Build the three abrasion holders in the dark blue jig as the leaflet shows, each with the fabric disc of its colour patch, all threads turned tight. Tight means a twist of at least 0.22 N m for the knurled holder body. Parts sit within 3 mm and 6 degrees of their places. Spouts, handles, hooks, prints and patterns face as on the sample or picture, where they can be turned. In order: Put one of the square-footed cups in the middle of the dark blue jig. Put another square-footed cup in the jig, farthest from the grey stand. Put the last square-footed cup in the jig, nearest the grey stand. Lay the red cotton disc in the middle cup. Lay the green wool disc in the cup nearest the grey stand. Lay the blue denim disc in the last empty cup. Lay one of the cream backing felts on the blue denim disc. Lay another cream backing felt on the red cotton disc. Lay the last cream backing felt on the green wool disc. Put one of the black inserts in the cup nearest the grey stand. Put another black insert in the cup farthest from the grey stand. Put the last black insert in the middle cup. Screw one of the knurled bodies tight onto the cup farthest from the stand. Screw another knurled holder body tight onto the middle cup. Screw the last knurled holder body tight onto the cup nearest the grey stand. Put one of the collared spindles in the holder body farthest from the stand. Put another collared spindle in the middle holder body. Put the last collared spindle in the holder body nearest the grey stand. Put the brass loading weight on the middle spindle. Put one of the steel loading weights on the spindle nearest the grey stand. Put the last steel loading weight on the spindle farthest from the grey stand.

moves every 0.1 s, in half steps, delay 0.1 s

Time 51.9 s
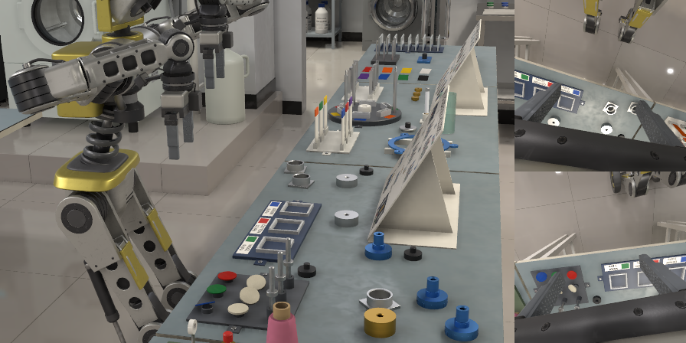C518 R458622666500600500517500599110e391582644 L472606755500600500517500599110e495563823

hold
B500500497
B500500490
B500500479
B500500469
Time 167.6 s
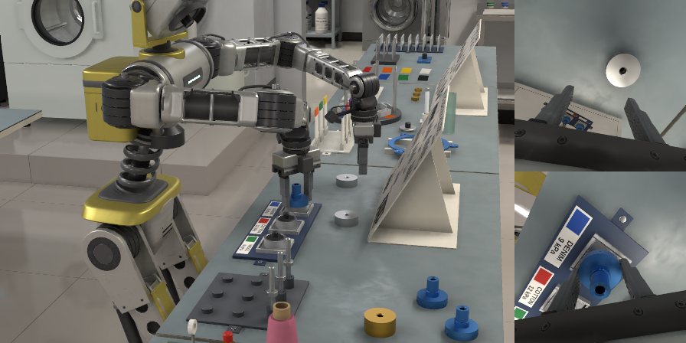C518 R520673719500600500591500540056e506598651 L564666760500600500508500600076e519598814

R498500502500606500500
R498500502500606500500
R498500502500606500500
R498500502500606500500
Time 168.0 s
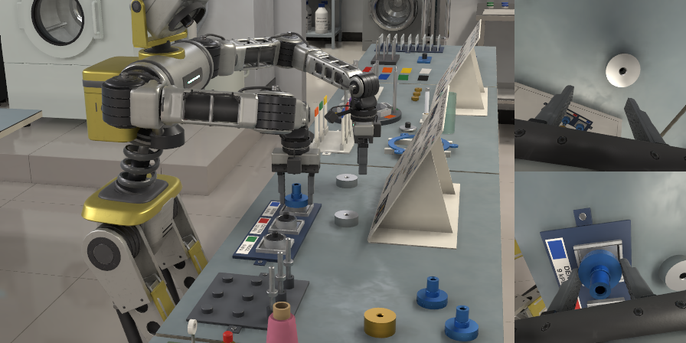C518 R520673719500600499593500464056e506599651 L564666760500600500508500600076e518598814

R498500502500604500500e500498500
R500500502502604500500
R500500502502606500500
R500500502500606500500
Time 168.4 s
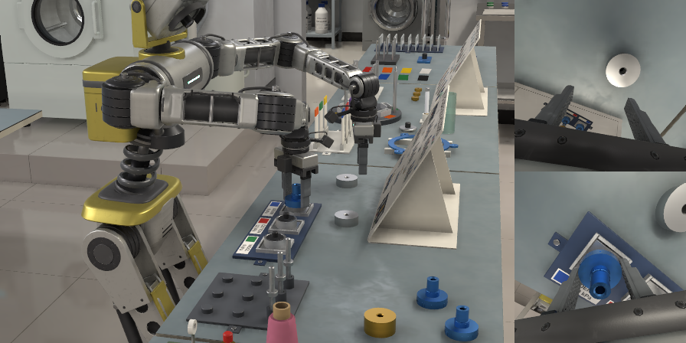C518 R520673719500600500542500409056e506599651 L564666760500600500508500600076e518599814

R500500502500606500500
R500500502500606500500
R500500502500606500500
R500500500500604500500
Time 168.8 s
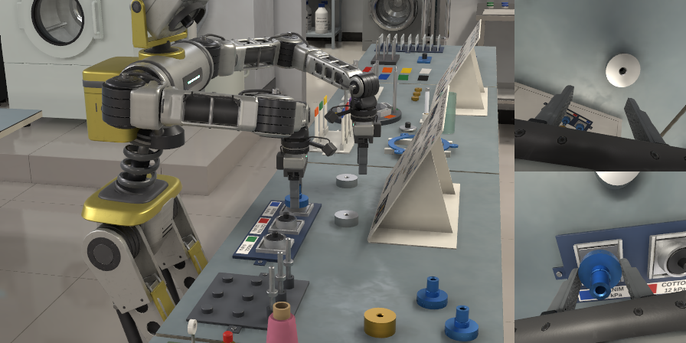C518 R520674719500600500466500406056e505601651 L564666760500600500508500600076e518599814

R500500500500604500500
R500500500500606500500
R500500500500606500500
R500500500500598500500
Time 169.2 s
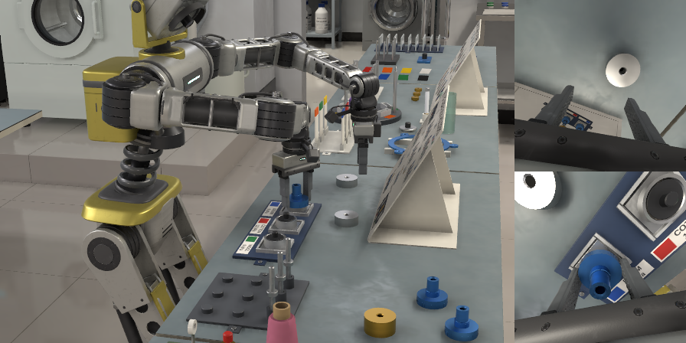C518 R520674719500600500410500457056e505602651 L564666760500600500508500600076e518598814

R498500500500562500500
R498500500500524500500
hold
hold
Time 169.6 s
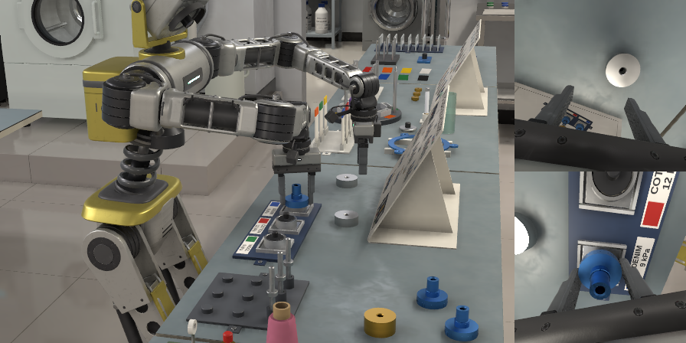C518 R520674719500600500400500493056e505603650 L564666760500600500508500600076e518598814

R498500500500500500510
hold
hold
hold
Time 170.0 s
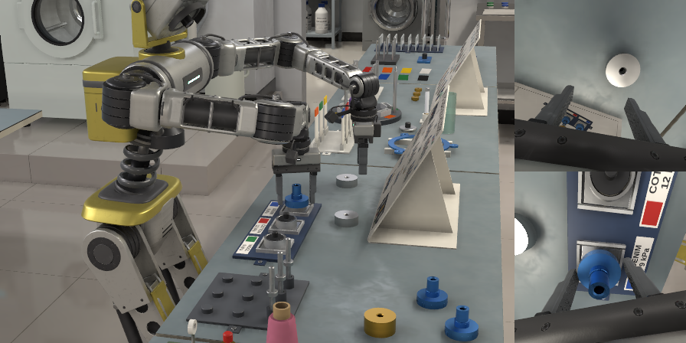C518 R520674719500600500400500493066e505603650 L564666760500600500508500600076e518599814

R500500500500492500500
R500500500500456500500
R500500500500418500500
R502500500500398500500
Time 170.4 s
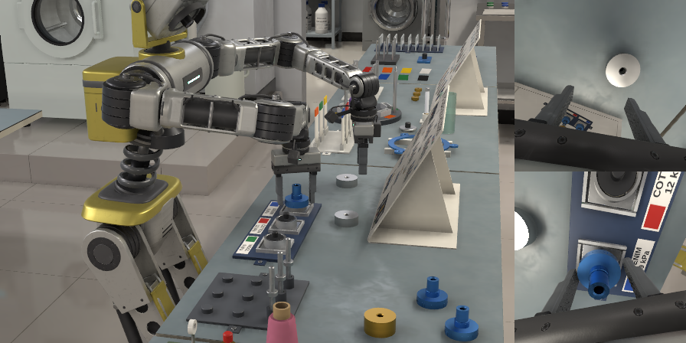C518 R519674719500600500404500472066e505602651 L564666760500600500508500600076e518599814

R502500500500396500500
R500498500500396500500
R500498500500394500500
R500500500500394500500
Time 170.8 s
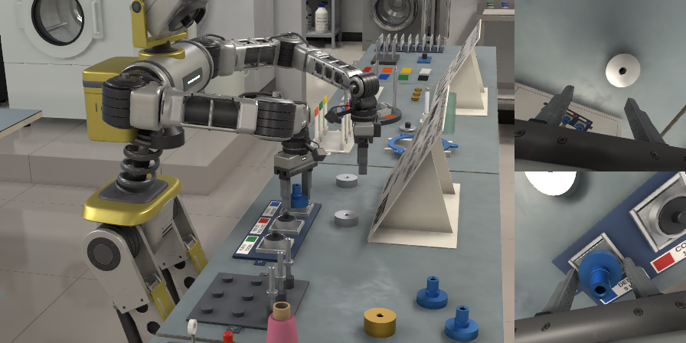C518 R520673719500600500451500413066e505601651 L564666760500600500508500600076e518599814

R500502500500394500500
R500500500500394500500
R500500500500396500500
R500500500500396500500
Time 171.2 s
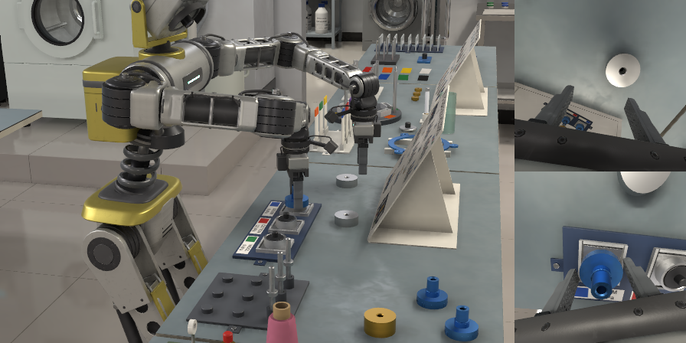C518 R520673719500600500526500404066e506600651 L564666760500600500508500600076e518599814

R500500500500394500500
R500500498500394500500
R500500498500396502500
R500500500500396502500
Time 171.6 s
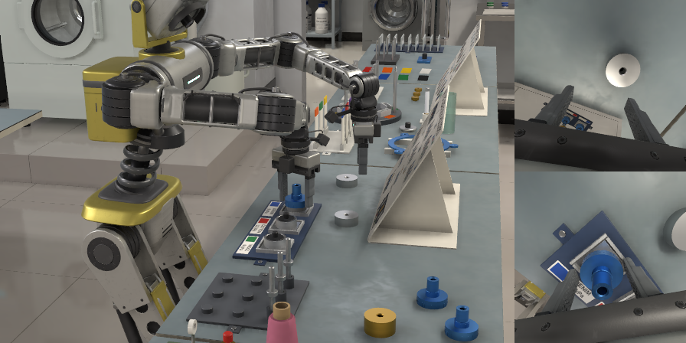C518 R520674719500600500586500450066e506599651 L564666760500600500508500600076e518599814

R500500500500394500500
R500500500500394500500
R500500500500396500500
R500500500500396502500
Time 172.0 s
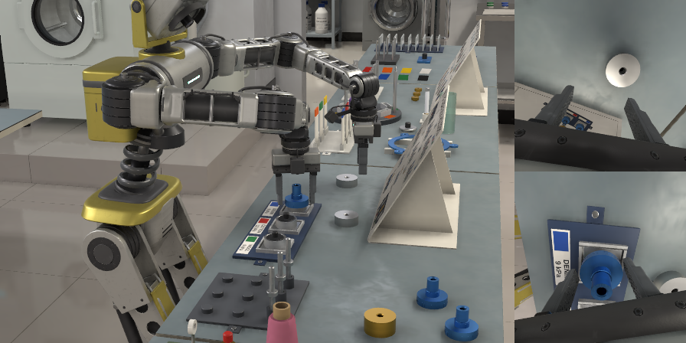C518 R520674719500600500597500525066e506598652 L564666760500600500508500600076e518599814

R500500500500394502500
R502500500502394500500
R500500500502394500500
R500500500500396500500
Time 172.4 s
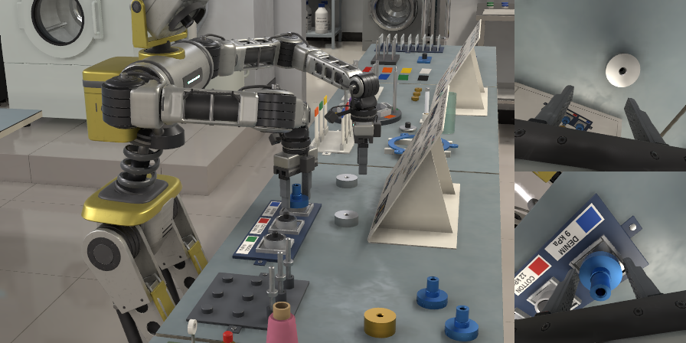C518 R520674719500600500552500586066e506598651 L564666760500600500508500600076e518599814

R500500500500396500500
R500500500500394500500
R500500500500394500500
R500500500500394500500
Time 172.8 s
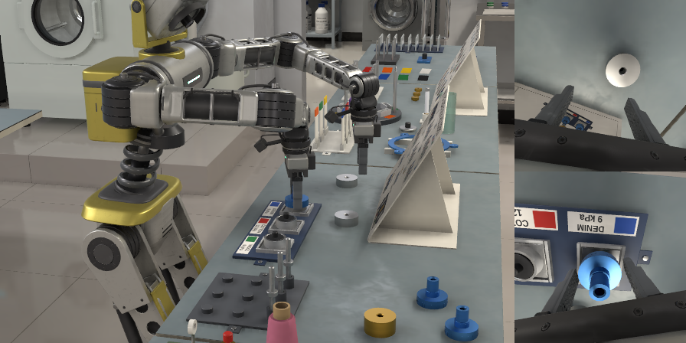C518 R520674719500600500477500597066e506597652 L564666760500600500508500600076e518599814

R500500500500396500500
R500500500500396500500
R500500500500402500500
R500500500500438500500
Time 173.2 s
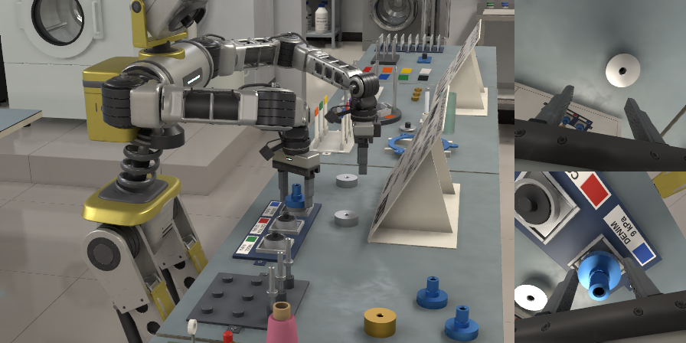C518 R520674719500600500416500554066e506597652 L564666760500600500508500600076e518599814

R500500500500476500500
hold
hold
R500500500500502500486
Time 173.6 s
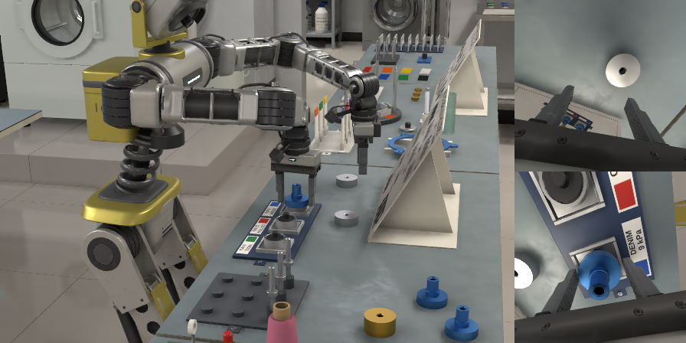C518 R520674719500600500407500537066e506597652 L564666760500600500508500600076e518599814

hold
hold
hold
R498500500500506500493
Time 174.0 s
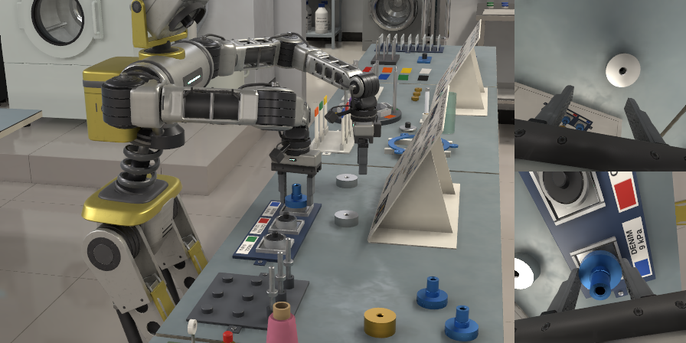C518 R520674719500600500407500537056e506597652 L564666760500600500508500600076e518599814

R498500500500542500504
R498500500500582500500
R498500500500602500500
R498500500500606500500e500498502
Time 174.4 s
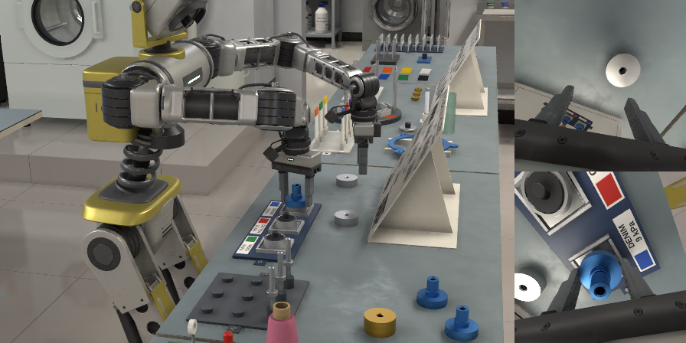C518 R520674719500600500429500570056e506597652 L564666760500600500508500600076e518599814

R498500500500606500500
R498500500500606500500
R498500500500606502500
R498500500500606502500
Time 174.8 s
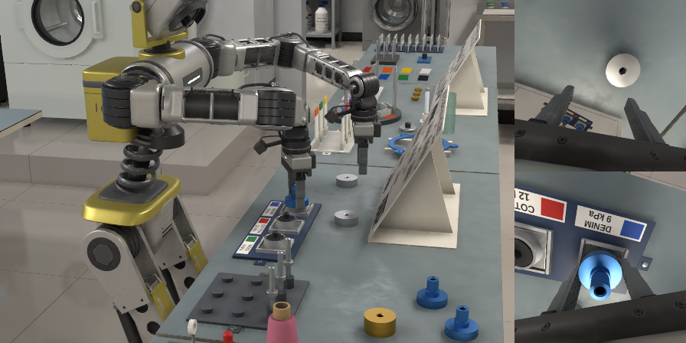C518 R520674719500600500509500600056e506597652 L564666760500600500508500600076e518599814

R498500500500606500500
R498500500498606500500
R498500500498604500500
R498500500500604500500
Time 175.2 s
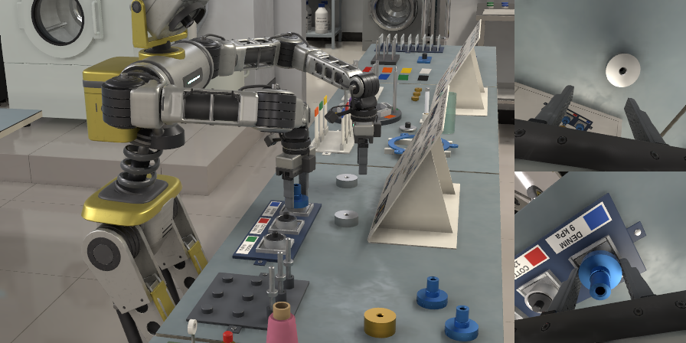C518 R520674719500600500570500572056e506598652 L564666760500600500508500600076e518599814

R498500500500606500500
R498500500500606500500
R498500500500606500500e500498502
R498500500500606500500
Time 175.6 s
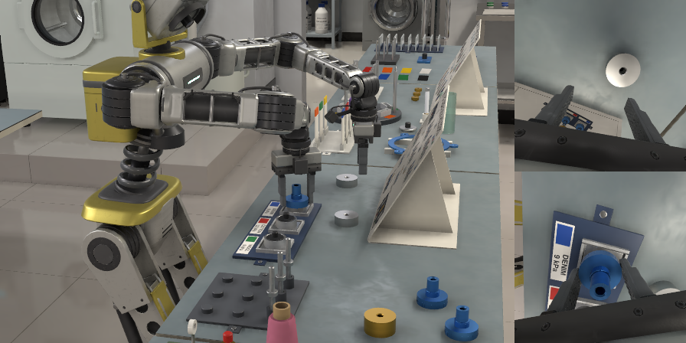C518 R520674719500600500600500503056e506598651 L564666760500600500508500600076e518598814

R498500500500606500500
R498500500500606500500
R498500500500606500500
R498500500500604500500
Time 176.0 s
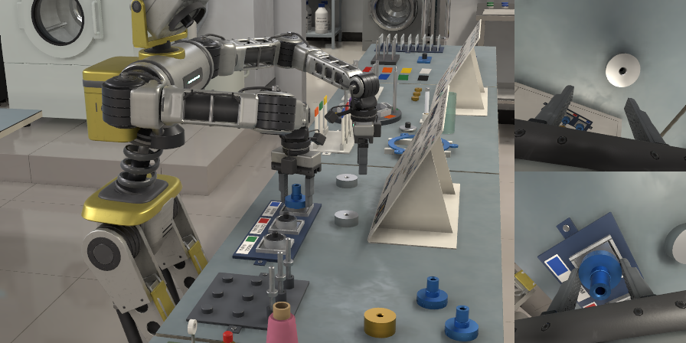C518 R520674719500600500573500432056e506599651 L564666760500600500508500600076e518598814

R498500500500604502500
R498500500500606502500
R498500500498606500500
R498500500500606500500
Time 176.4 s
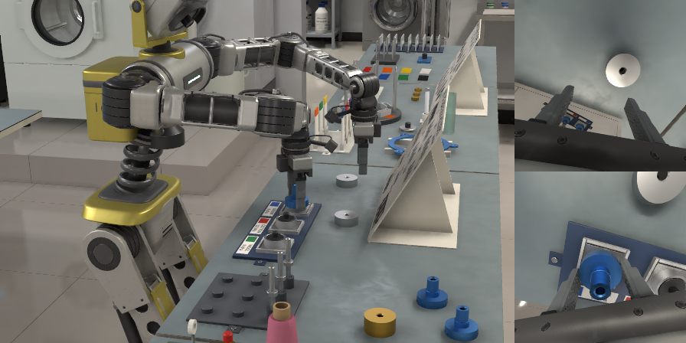C518 R520674719500600500495500400056e505600651 L564666760500600500508500600076e518598814

R498500500500606500500
R498500500500606500500
R498500500500604500500e500500502
R498500500500604500500
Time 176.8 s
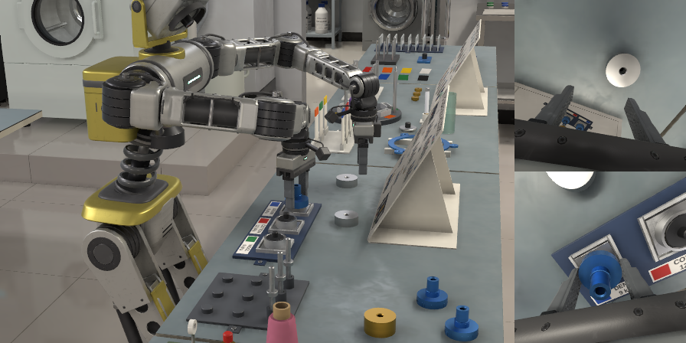C518 R520674719500600500433500426056e505601651 L564666760500600500508500600076e519598814

R498500500498606500500
R498500500500598502500
R498500500500562502500
hold
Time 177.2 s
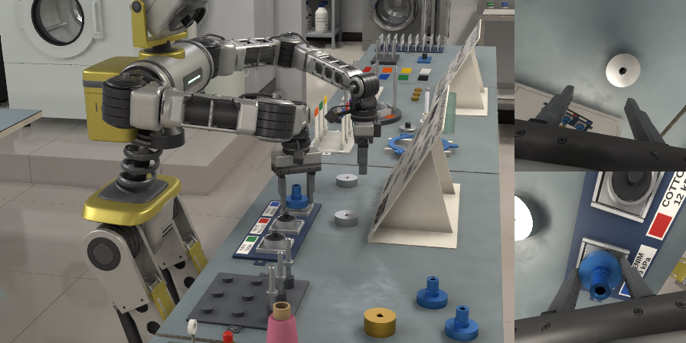C518 R520674719500600500401500489056e505603650 L564666760500600500508500600076e518598814

R498500500500504500500
hold
hold
R498500500500498500510
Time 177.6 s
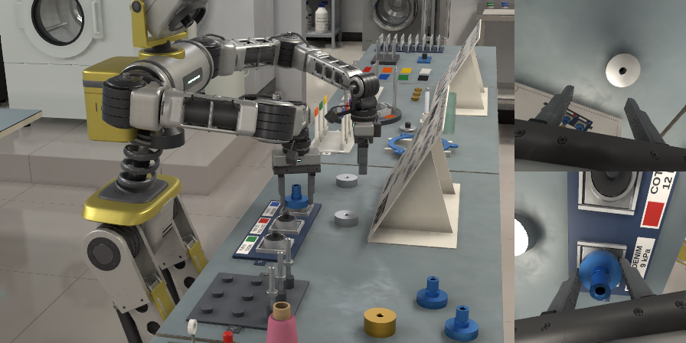C518 R520674719500600500400500493056e505603650 L564666760500600500508500600076e518598814

hold
hold
R502500500
R502500500500494500500
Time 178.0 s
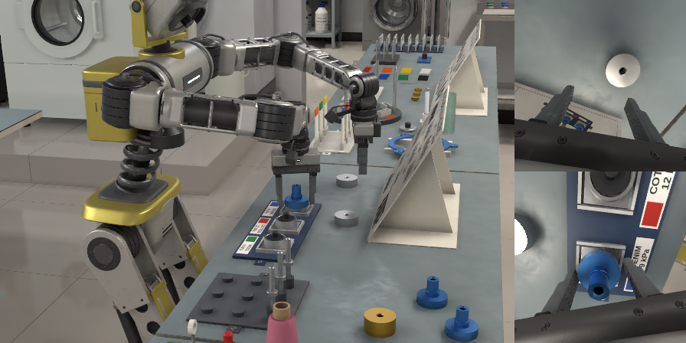C518 R519674719500600500400500493066e505603650 L564666760500600500508500600076e518598814

R500500500500458500500
R500500500500418500500
R500500500500398500500
R502498500500394500500
